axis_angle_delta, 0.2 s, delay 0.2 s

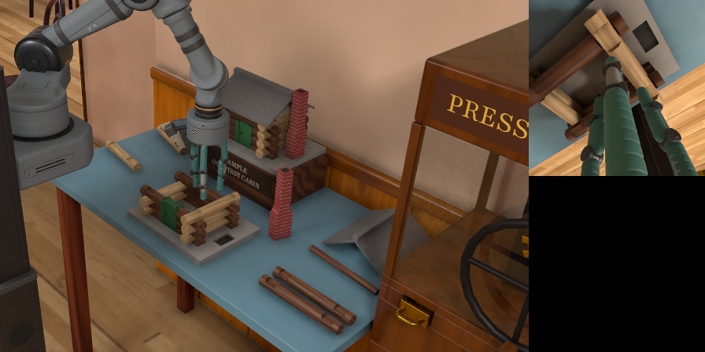R 394 -178 133, 0 0 -100, 9 -100 0, 54. Base. Camera -585 -1221 997, 65 57 -50, 69 -73 7

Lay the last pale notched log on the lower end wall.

position: 1.9 11.0 0.8; rotation: -0.01 0.02 1.00 18.9
base: 0.0 0.0 0.0
